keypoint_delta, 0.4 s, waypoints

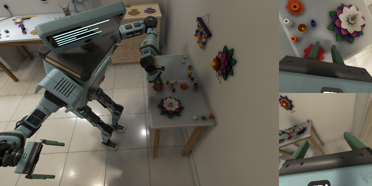R -371 621 163, 94 34 0, -4 9 -100, 110. L 108 811 705, 44 85 -30, -55 -1 -84, 37. Base. Camera 881, -4 78 62, 100 5 0

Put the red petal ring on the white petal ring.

R500500500500501500500501500 L481514536512503513499503520 B500500500
